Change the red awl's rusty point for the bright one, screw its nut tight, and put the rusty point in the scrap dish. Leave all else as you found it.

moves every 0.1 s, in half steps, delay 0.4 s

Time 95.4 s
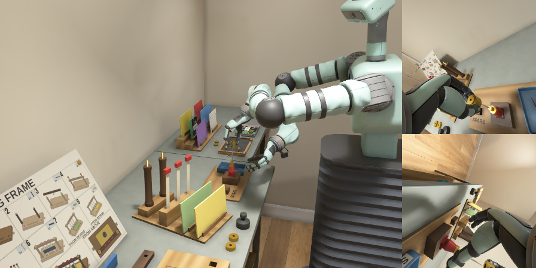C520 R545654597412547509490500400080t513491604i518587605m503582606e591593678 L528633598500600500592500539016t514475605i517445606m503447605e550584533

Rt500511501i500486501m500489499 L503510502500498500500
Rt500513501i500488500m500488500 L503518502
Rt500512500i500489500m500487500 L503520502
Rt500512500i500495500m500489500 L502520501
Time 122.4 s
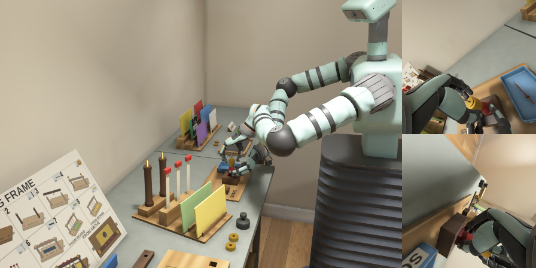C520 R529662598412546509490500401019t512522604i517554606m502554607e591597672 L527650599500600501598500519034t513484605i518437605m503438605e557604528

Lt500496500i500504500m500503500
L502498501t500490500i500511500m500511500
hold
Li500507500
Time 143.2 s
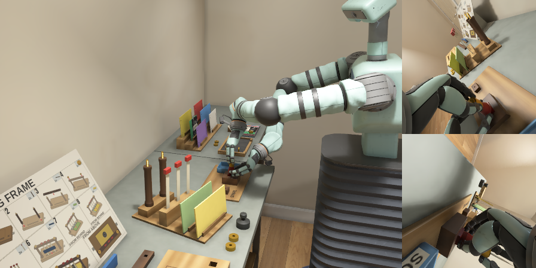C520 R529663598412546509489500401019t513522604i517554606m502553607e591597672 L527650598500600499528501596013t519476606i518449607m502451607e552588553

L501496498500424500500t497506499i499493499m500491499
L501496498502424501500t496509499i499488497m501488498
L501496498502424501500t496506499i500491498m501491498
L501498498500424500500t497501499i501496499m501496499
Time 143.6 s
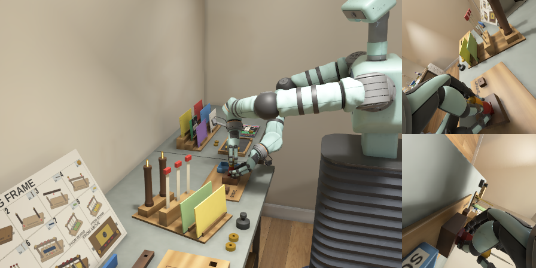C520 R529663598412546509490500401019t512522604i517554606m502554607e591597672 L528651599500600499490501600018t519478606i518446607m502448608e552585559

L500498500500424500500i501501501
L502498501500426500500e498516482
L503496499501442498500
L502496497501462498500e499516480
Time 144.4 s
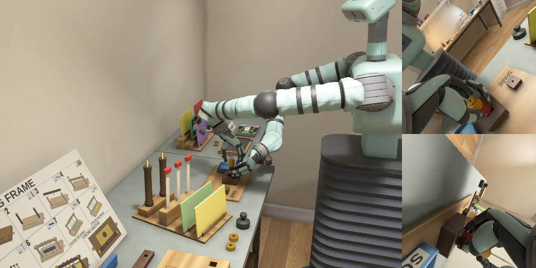C520 R529663598412546509490500401019t512522604i517554606m502554607e591597672 L528651599500600500406500534035t513484604i518437606m503437605e552585559

hold
Lt500488500i500510500m500511500
Lt500487500i500509501m500510501
Li500509500m500511500
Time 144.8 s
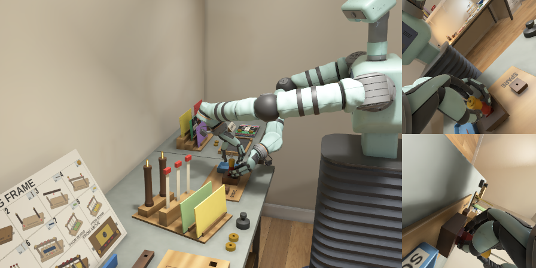C520 R529663598412546509490500401019t512522604i517554606m502554607e591597672 L528651599500600500404500526035t513484604i518437606m503437605e552586557

Lt500491499i500508499m500508499
Lt501488498i500512497m500509498
Lt502483497i499513497m500512497
Lt502478495i499513497m501513496
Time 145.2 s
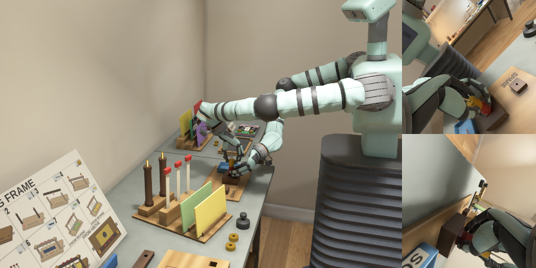C520 R529663598412546509490500401019t512522604i517554606m502554607e591597672 L527651599500600500404500527019t512476605i518445606m503445606e552586557

Lt503474493m501514495
Lt503473491m501516492
Lt502474492m501516491
hold
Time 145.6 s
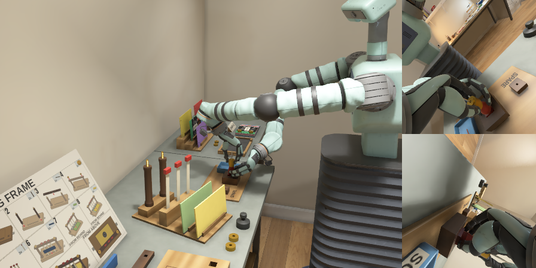C520 R529663598412546509490500401019t512522604i517554606m502554607e591597672 L528650599500600500404500527015t512477606i518448607m503450607e552586557

hold
L501500496500516500500t500491496m497504497
L499500494500530500500t498491495m496505496
L499500497499536502500t497490494m497506496
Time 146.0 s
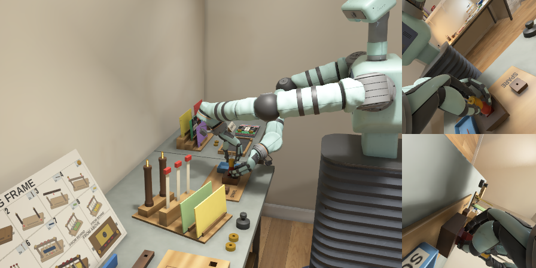C520 R529663598412546509490500401019t512522604i517554606m502554607e591597672 L528650599500600500404500527015t513476606i519448607m505450607e552586557

L501498498499538502500t497484492m498507495
L500498500500538500500t497478490
L498498499500534500500t497476491m499506497
L500496500500522500500
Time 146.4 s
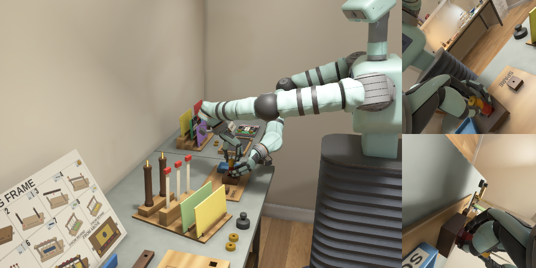C520 R529663598412546509490500401019t512523604i517554606m502554608e591597672 L528651599500600500408500540015t513478605i518448607m504451605e553586559

Lt502479493m503500503
L503496499m503501503
Li498514496m503503502
Lt500481493m503506499
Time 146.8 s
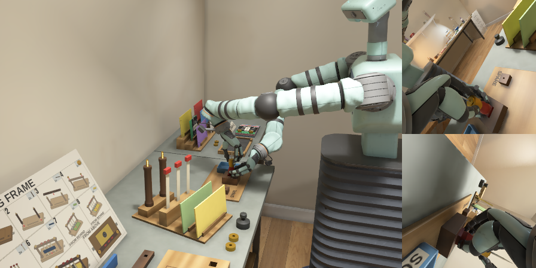C520 R529663598412546509490500401019t512523604i517554606m502554608e591597672 L527651598501600500422501562013t513475603i519447607m500452604e553587561

Lt499481492i498515495m503508497
L501498498499502502500t498481492
L501498498499514502500
L501498498502524501500t500480492
L501498498502518501500t498480492
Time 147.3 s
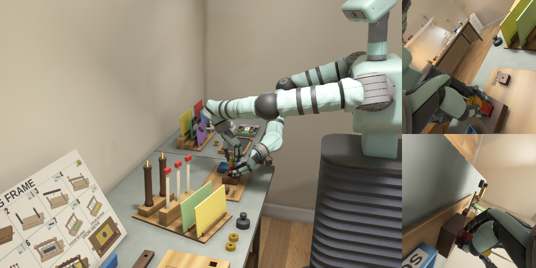C520 R529662598412546509490500401019t512523604i517554606m502554608e591597672 L528651599501600500423501564014t514474603i519446608m503449608e553587562

Lt496480491
Lt493479491
Lt491479491m501506498
Lt489479491
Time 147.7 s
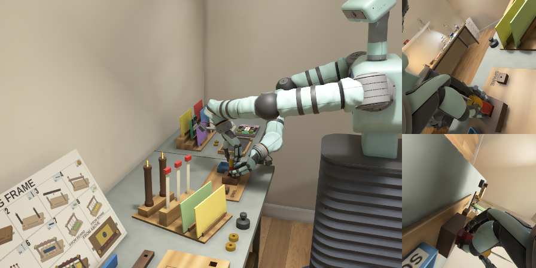C520 R529662598412546509490500401019t512523604i517554606m502554608e591597672 L528651599501600500429500570014t516475603i519446607m504450608e553587562

hold
Lt499486495i498511497m501505498
L499498497t501495498i499504499m500502499
Lt501500500i500499500m500499500
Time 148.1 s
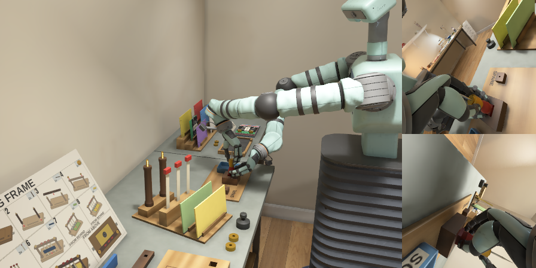C520 R529662598412546509490500401019t512523604i517554606m502554608e591597672 L528651599501600500431500572014t516475603i519446607m504450608e553587562

Lt499501500m500498500
Lt499501500i500498500m501497500
Lt499502500i500498500m501497500
Lt499505500i500494499m501493499
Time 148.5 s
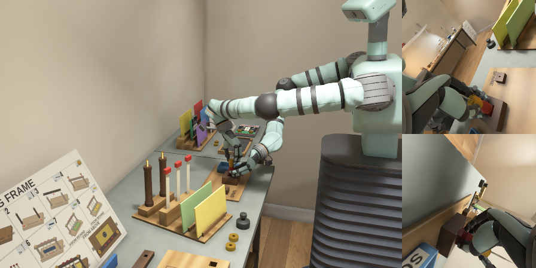C520 R529663598412546509489500401019t512523604i517554606m502554608e591597672 L528651599501600500431500572015t516476603i519445607m504450608e553587562

Lt498512500i499490498m500489497
Lt498515501i499489498m499485498
Lt498510501m499489499
Lt499503501i500497500m499495500
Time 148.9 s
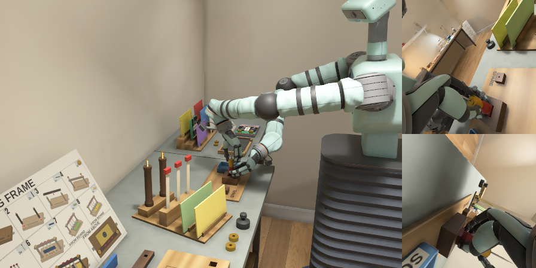C520 R529663598412546509490500401019t512523604i517554606m502554608e591597672 L528651599500600500431500572021t516478604i519443607m504447608e553587561

Lt499498500
L501496498i500501500
L501486498
L503476499500502500500t500499500
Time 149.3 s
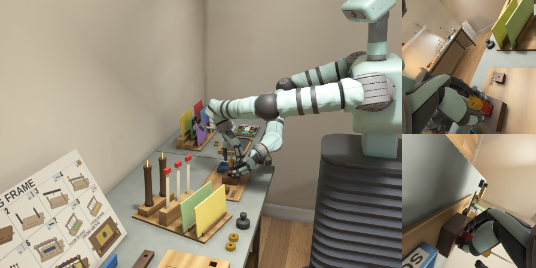C520 R529663598412546509490500401019t512523604i517554606m502554608e591597672 L528651598500600500431500572046t514492604i518432605m504433606e553587561

L503462499500516500500t500499500
L501450498500532500500
L501438498500546500500e491438496
L502428494500556500500e490418490
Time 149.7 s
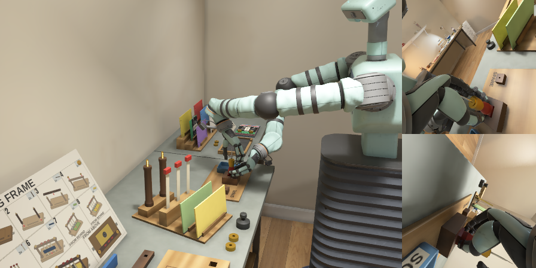C520 R529663598412546509490500401019t512523604i517554606m502554608e591597672 L528649598500600500431500573045t513490605i518432606m503432606e553586561

L507432476500560500500e491418467
L513442456498560499500e493432447
L515452445498556499500e496444439
L514464447498548499500e498464438
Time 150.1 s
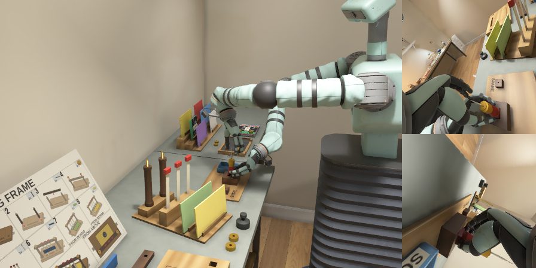C520 R529663598412546509490500401019t512523604i517554606m502554608e591597672 L528637598499600500454499589045t513489605i518433605m503432606e551577559

L510476461498532499500e501480452
L504484476500520500500
L502492489
hold
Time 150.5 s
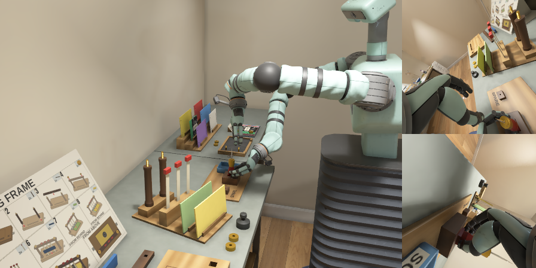C520 R529663598412546509490500401019t512523604i517554606m502554608e591597672 L530626589499600500497500600045t513489605i518433605m503432606e549561548

L502498501498500499500
hold
Rt503520493i500491497m501488495
Rt501507498i500497499m500496498
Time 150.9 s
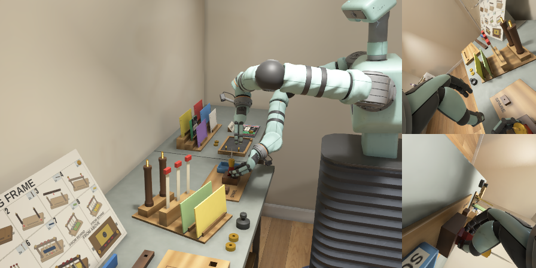C520 R529663598412546509490500401019t512523604i517554606m502554608e591597672 L531623584499600500510500600045t513489605i518433605m503432606e549558540

Rt500499500i500501500m500501500
Rt500499500i500501500
Rt500499500i500502500m500502500
Rt500499500i500503500m500503500
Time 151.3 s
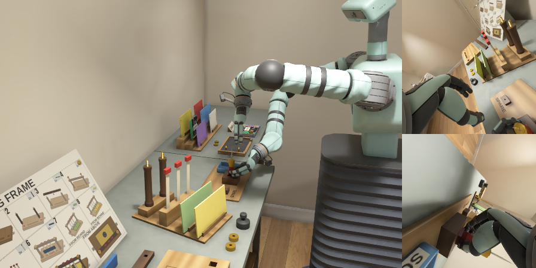C520 R529663598412546509490500401019t512522604i517555606m502554608e591597672 L531623584500600500510500599045t513489605i518433605m503432606e549557541

Rt500496500i500508500m500507499
Rt501490500i501513499m501511498
Rt501486500i502519499m501513498
Rt501491500i502518498
Rt500496500i502514498m501504499
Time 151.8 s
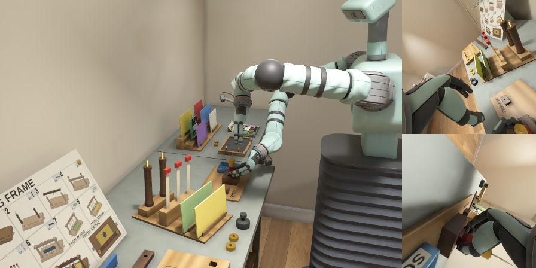C520 R529663598412547509490500401024t512520604i517556606m502557608e591597672 L531623584500600500510500599045t513489605i518433605m503432606e549557541

Ri501506499
R503496499t500501500i500496501 L503496499
R507488500i499493502
R514480500i499493501
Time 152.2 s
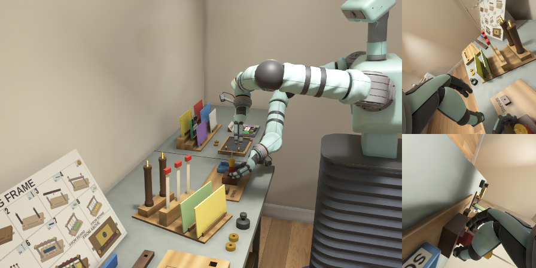C520 R529663598412547509490500401051t513508604i518573605m503570606e591597672 L531623584500600500510500599045t513489605i518433605m503432606e549557541

R534474496
R554466496i500498500
R568452493e499476523
R572440493e497470522
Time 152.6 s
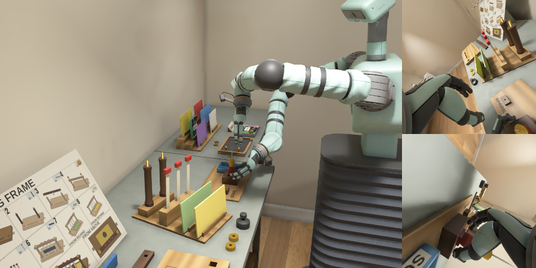C520 R530663598412547509490500401052t513508604i518575605m504571605e591597672 L531623584500600500510500599045t513489605i518433605m503432606e549557540

R567440495e498474521
R557444495e499480516
R541460497e500486510
R526476498
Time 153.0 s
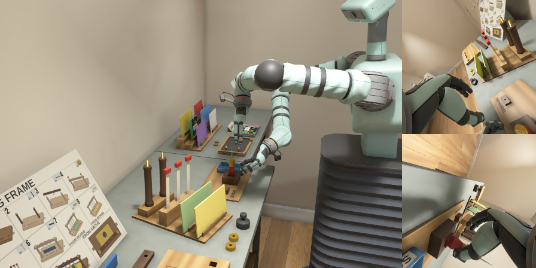C520 R540655597412547509490500401050t513508604i518571605m504571605e591593677 L531623584500600500510500599045t513489605i518433605m503432606e549557540

R511486498
hold
hold
R502498501
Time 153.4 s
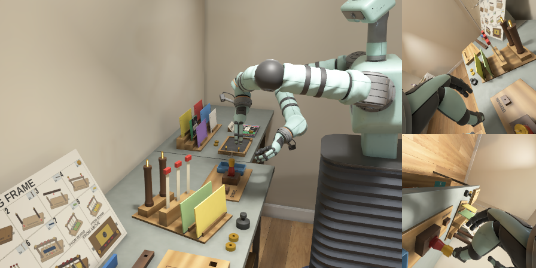C520 R552644596412547509490500400050t513508604i518571605m504571605e591588680 L531623584500600500510500600045t513489605i518433605m503432606e549557540

hold
hold
hold
hold
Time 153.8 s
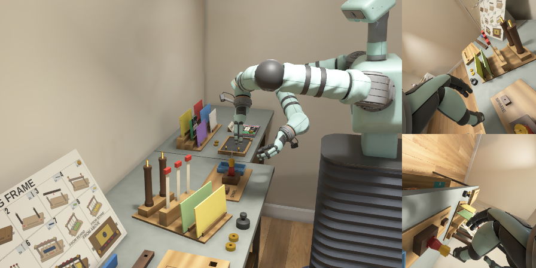C520 R553643596412547509490500401050t513508604i518571605m504571605e591588680 L531623584500600500510500599045t513489605i518433605m503432606e549557540

hold
hold
hold
hold
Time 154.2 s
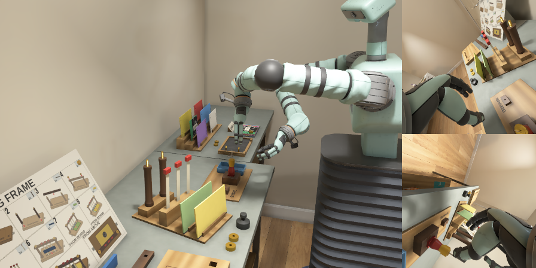C520 R553643596412547509490500401050t513508604i518571605m504571605e591588680 L531623584500600500510500599045t513489605i518433605m503432606e549557540

hold
hold
hold
hold
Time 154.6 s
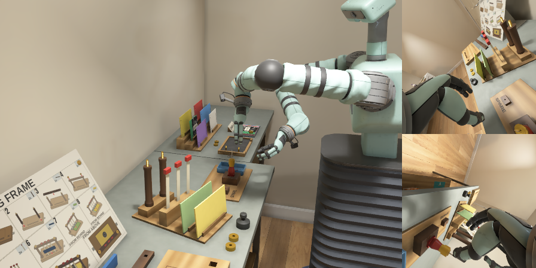C520 R553643596412547509490500401050t513508604i518571605m504571605e591588680 L531623584500600500510500599045t513489605i518433605m503432606e549557540

done
